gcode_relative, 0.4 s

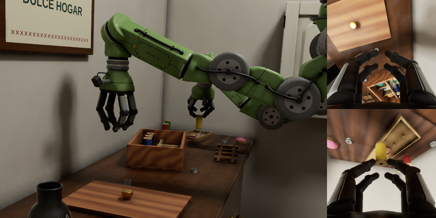R 547 -388 136, 21 -54 -82, 93 37 0, 24, tips 19 -20 147, 18 20 147, -18 15 145, -18 -13 145. L 639 246 169, 0 0 -100, 96 -29 0, 13, tips 18 14 146, 18 -15 146, -18 -15 146, -18 14 147. Base. Camera 213 1164 359, 30 -94 -14, -95 -31 5

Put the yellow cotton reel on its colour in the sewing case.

T1 G91 G1 X43.1 Y82.5 Z13.8 A-0.1 B0.1 C15.8 S9.4
T2 G91 G1 X0.0 Y0.0 Z0.0 A0.0 B0.0 C0.0 S12.4
